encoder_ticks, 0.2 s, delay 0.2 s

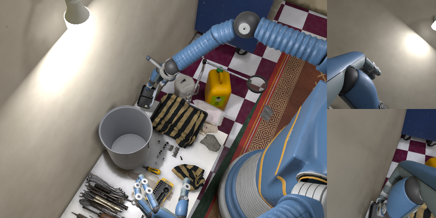R joints 96 3 27 62 103 37 -20, 871 -165 129, 38 44 -82, 5 -89 -45, 0, tips 25 60 197, 30 90 199, 11 72 101, -18 69 90. L joints 138 47 -32 133 -76 89 58, 505 391 490, 53 -83 -17, -84 -48 -27, 154, tips 26 17 196, 37 -167 199, 7 -168 200, -22 -169 194. Torso joints 18. Camera 341 766 1829, 20 -43 -88, -89 -45 2
3139,2086,2350,2756,3224,2464,1819,0,25,60,197,30,90,199,11,72,101,-18,69,90,3620,2581,1679,3564,1183,3060,2708,154,26,17,196,37,-167,199,7,-168,200,-22,-169,194,18

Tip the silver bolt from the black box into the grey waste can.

3268,2106,2355,2904,3220,2470,1822,0,29,76,192,32,75,194,11,73,101,-18,69,90,3621,2581,1678,3564,1183,3060,2708,154,26,17,196,37,-167,199,7,-168,200,-22,-169,194,18
